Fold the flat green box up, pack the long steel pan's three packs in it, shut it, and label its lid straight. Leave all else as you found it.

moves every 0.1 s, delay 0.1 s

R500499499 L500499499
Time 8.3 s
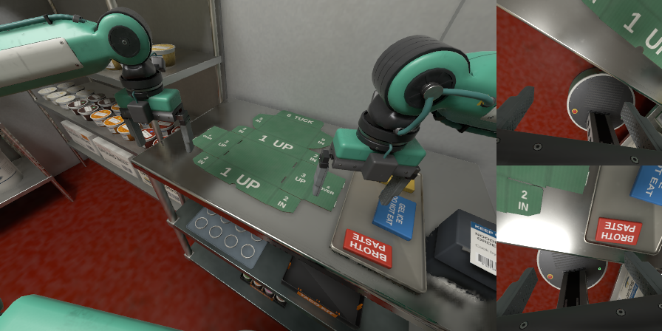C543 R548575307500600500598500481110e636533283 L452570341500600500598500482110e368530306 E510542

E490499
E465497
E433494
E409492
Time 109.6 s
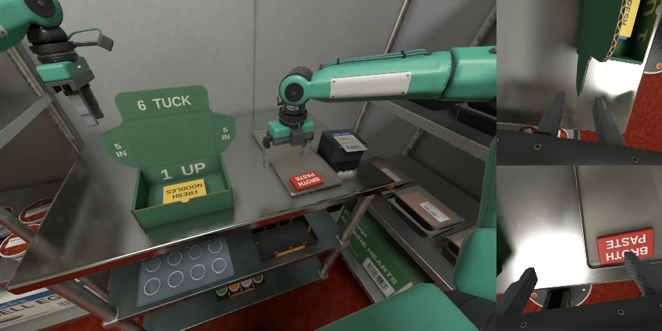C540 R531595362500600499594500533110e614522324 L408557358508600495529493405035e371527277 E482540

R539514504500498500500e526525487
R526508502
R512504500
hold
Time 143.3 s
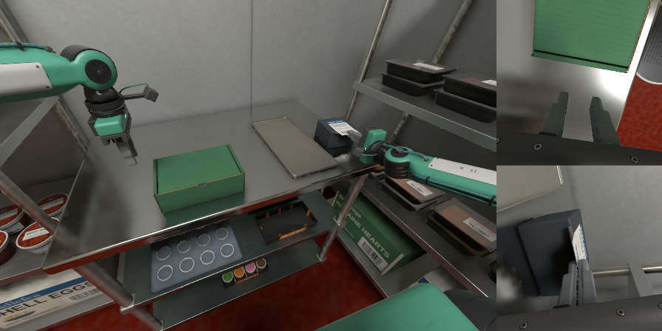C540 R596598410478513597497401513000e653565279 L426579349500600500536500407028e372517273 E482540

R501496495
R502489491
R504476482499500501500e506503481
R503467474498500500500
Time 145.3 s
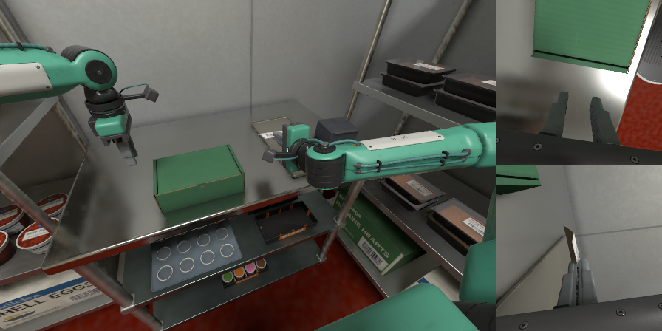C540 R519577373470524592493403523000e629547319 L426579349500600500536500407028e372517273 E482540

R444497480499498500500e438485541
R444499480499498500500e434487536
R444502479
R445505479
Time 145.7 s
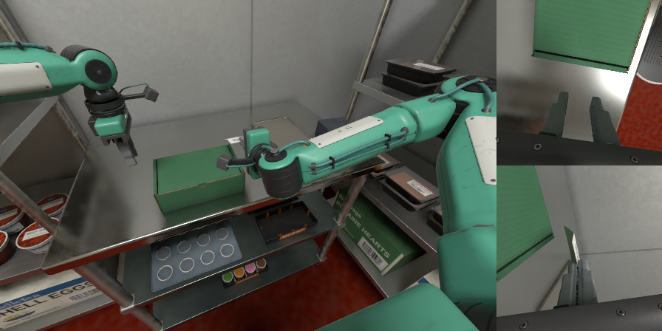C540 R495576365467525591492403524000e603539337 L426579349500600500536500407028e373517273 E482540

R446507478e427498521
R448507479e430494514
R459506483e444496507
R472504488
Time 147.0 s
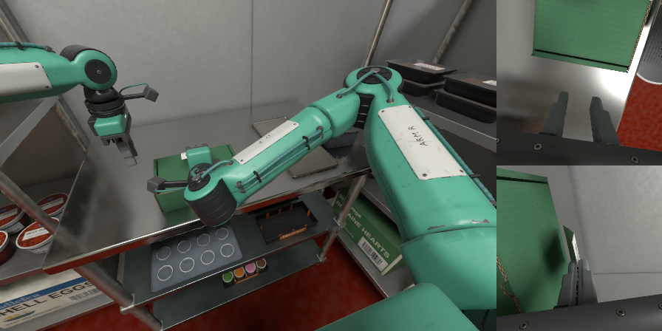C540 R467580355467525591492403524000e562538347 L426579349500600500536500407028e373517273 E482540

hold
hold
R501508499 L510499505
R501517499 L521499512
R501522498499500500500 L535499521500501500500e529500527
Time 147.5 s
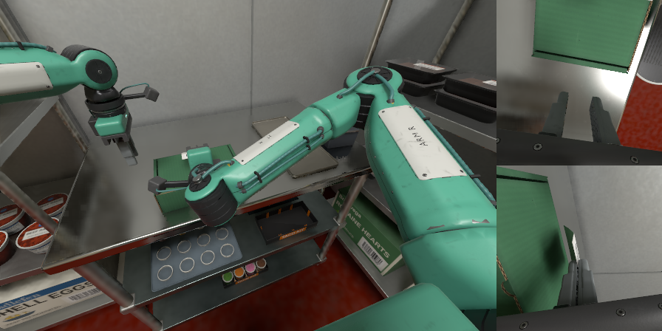C540 R467581355467525591492403524000e562539347 L427579350500600500536500407028e374517274 E482540

R502522497 L545498527e539499533
R502518496 L550497530e545502536
R502514495 L550498529e546506534
R501507496 L544506525501501500500e543509530
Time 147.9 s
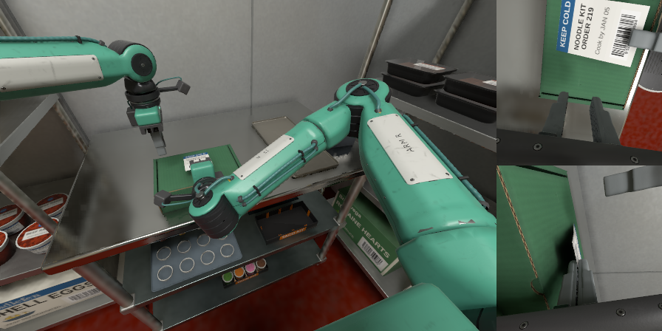C540 R468590354467526591492403525000e560545348 L444579361500600500535500406028e389517286 E482540

L536514521
R500499499 L521526511
L507533502
L500530498500500500500e500514506
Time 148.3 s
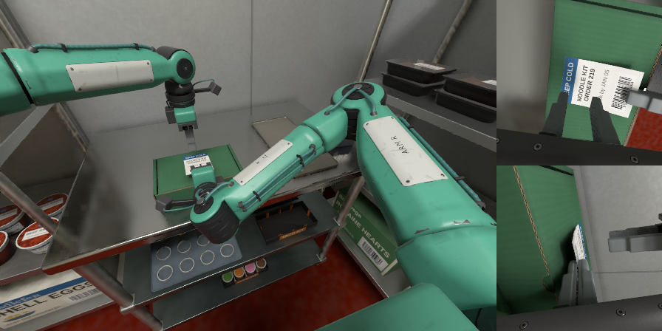C540 R468592353467526591492403525000e559546348 L459585370500600500534500406028e402521296 E482540

L499522498
L500514498
L500509498
L500506499
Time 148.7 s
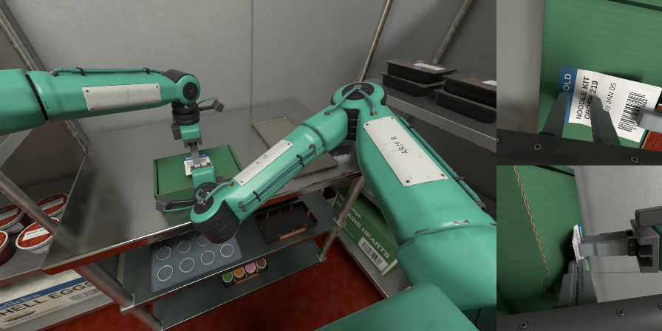C540 R468593353467526591492403525000e559546348 L460595369500600500534500406028e402526298 E482540

hold
hold
R500499499500500500500
hold
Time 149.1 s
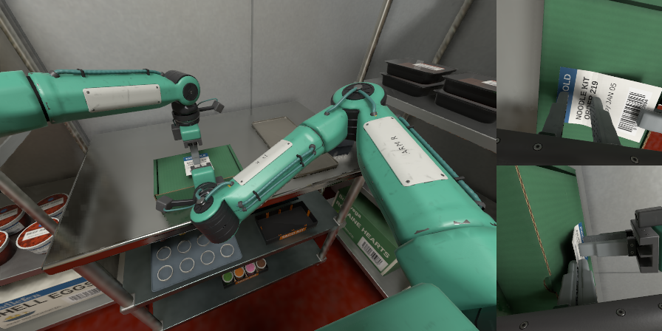C540 R468593354467527591491404525000e560546348 L460596370500600499534499406028e402526298 E482540

R500499500
hold
R500498500501500501514
hold
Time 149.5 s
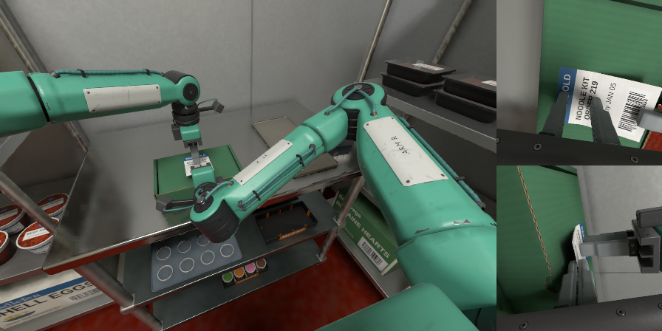C540 R468593354467527590491404526000e560546349 L460596370500600499534499406028e402526298 E482540

hold
hold
hold
R502499495
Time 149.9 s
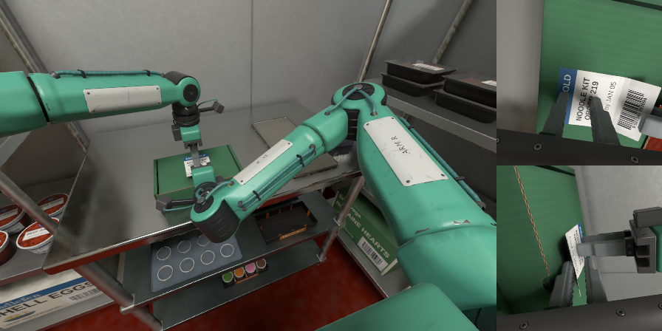C540 R468593354467526591491404525014e560546349 L460596370500600500534500406028e402526298 E482540

R504496489501500500500
R508490485500500500500
R512485483499500500500
R522480494495500498500
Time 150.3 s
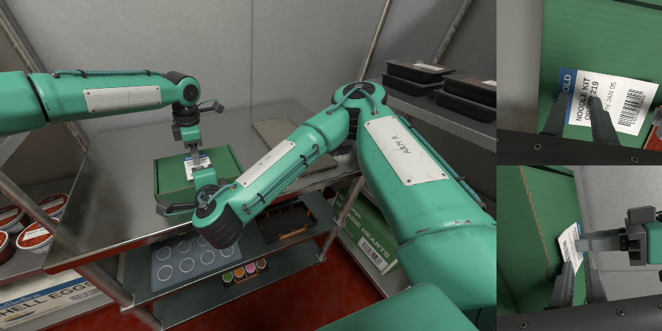C540 R470590349467526591492404525014e560546349 L460596370500600500534500406027e402526298 E482540

R532477509490500496500e553478492
R541475519486500495500e571476485 L500498499
R543476521485500495522e573480479 L500491499
R544478522485500494500e570485474 L502487492
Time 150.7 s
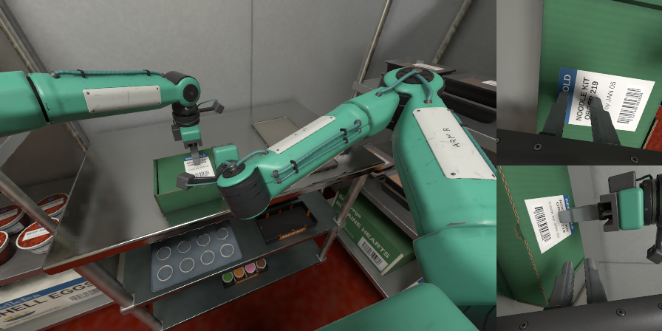C540 R484581353469542585486409540014e579538345 L459596370500600500534500406028e402526298 E482540

R545480521486500494540e566491471 L505486482
R546482520486500495525e561497469 L508490472
R546484521486500495516 L511496467
R538488518489500496500 L509505474
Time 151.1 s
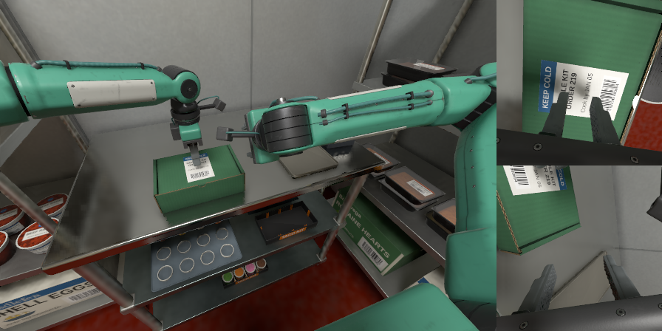C540 R504573362473562574480421558069e607533332 L462591362500600500534500406028e399522295 E482540

R526492513492500497500 L504513486
R513496507495500498500 L500515495
R504498502 L498512499
L499506499
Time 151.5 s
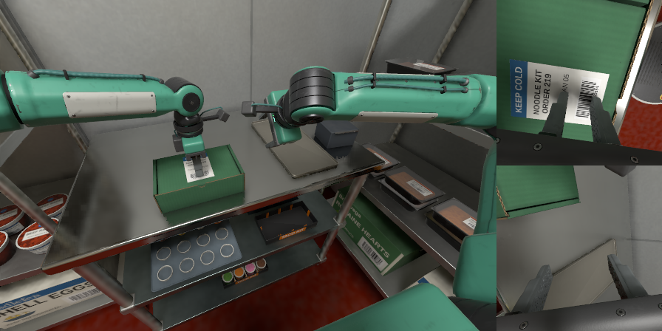C540 R514571367475571566477429567070e619535324 L464596356500600500534500406028e397522294 E482540

hold
hold
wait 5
R498499499
hold
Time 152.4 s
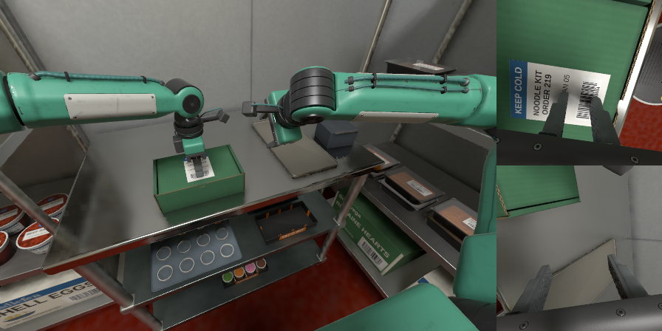C540 R514571368475570566477429567070e619535325 L464597357500600501534501406028e397523295 E482540

hold
hold
L499494498e502496499
L498483498499500500506e502491497
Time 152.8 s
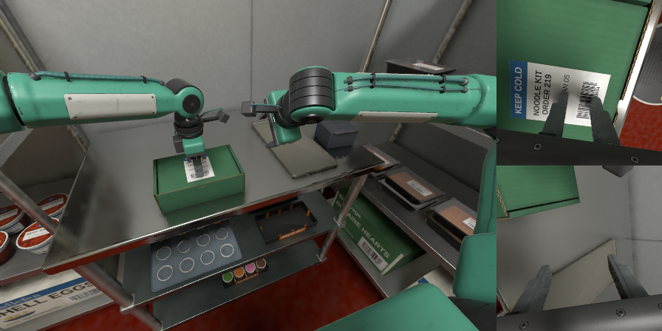C540 R513571368475570566477429566070e619535325 L464596357500600500534501406028e397523295 E482540

L491469494500500500500e494486490
L481462487500500500510e484484483
L469466479e473486477
L460474475500500500511e466489472
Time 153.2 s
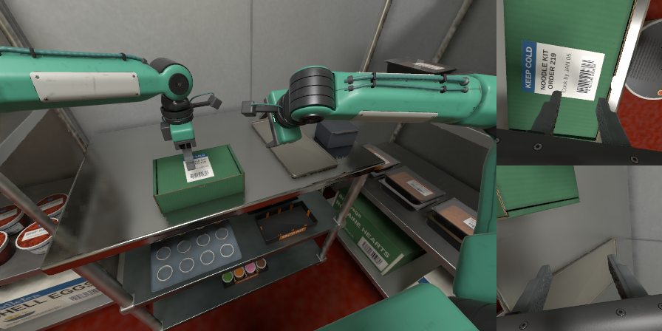C540 R513570367475570566477429567070e619535324 L459584353500600500534500406044e394517290 E482540

R499500499 L456479474e464492469
L457480474500500500510e466494467
L458480473e468496467
L460480474500500500505e471498468
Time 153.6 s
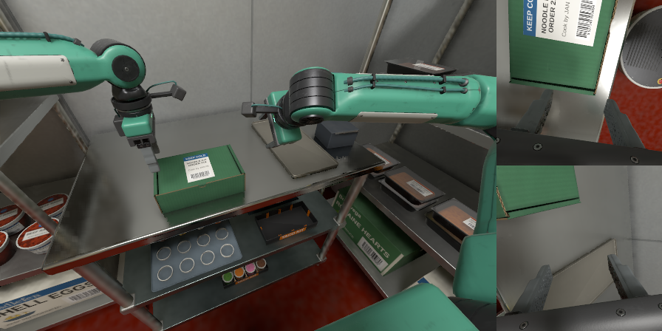C540 R514571367475571566477429567070e619535325 L441575343500600501534501406065e379512276 E482540

L468484480e479499475
L478490486
L489495493
hold
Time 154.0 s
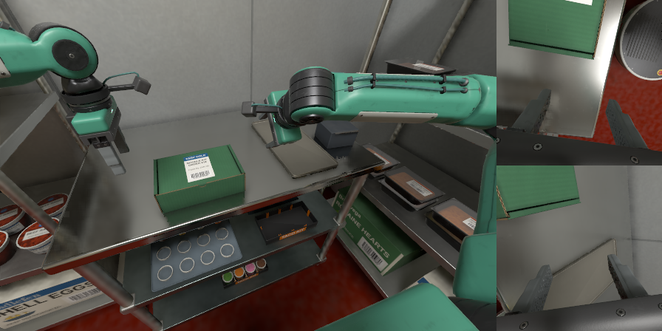C540 R514571368475570566477429566070e619535325 L429570335500600501534501406070e369512264 E482540

L500499499
hold
hold
hold
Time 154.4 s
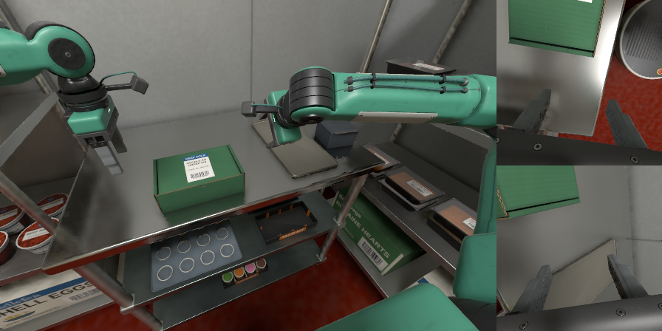C540 R514571368475571566477429567070e619535325 L428569335500600500534500406070e368512264 E482540

hold
hold
hold
hold
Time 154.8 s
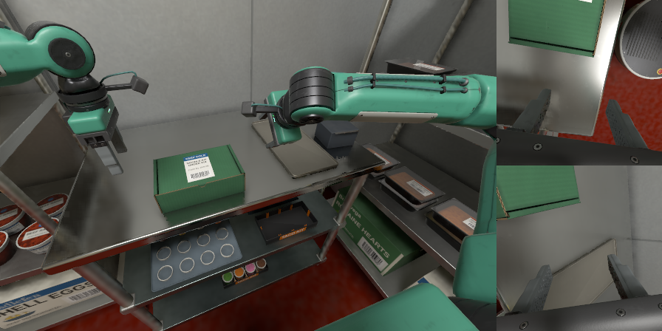C540 R514571368475570566477429567070e619535325 L428569335500600500534500406070e368512264 E482540

hold
hold
hold
hold
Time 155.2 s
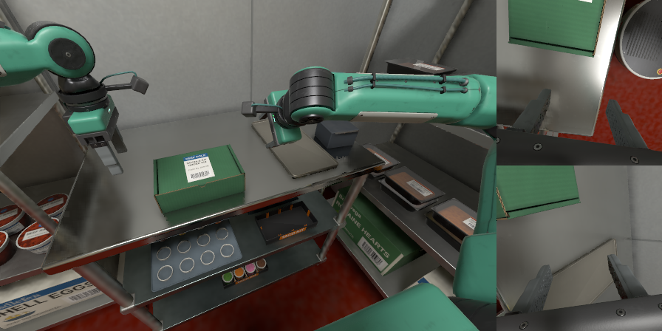C540 R514571368475570566477429567070e619535325 L428569335500600500534500406070e368512264 E482540

done
